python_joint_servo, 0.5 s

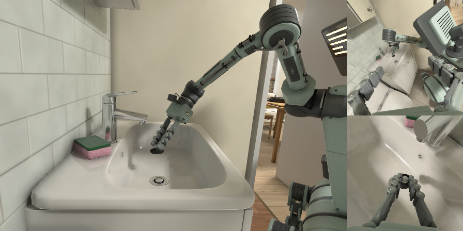R joints 125 3 110 118 108 70 -118, 459 -559 829, 65 -10 -75, -15 -99 0, 18. L joints 89 41 -26 104 -43 87 -19, 355 66 1213, -20 -90 -40, -96 26 -12, 116. Torso joints 237. Camera 928 -106 1061, -75 -63 -20, -65 76 6
right.servo_j([2.187, 0.052, 1.924, 2.060, 1.886, 1.229, -2.062])
right.gripper.move(0.018)
left.servo_j([1.556, 0.710, -0.453, 1.810, -0.742, 1.511, -0.339])
left.gripper.move(0.116)
torso.move(0.237)

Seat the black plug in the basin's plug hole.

right.servo_j([2.049, 0.051, 2.123, 2.109, 2.162, 1.146, -2.185])
right.gripper.move(0.000)
left.servo_j([1.553, 0.711, -0.452, 1.813, -0.742, 1.510, -0.341])
torso.move(0.238)
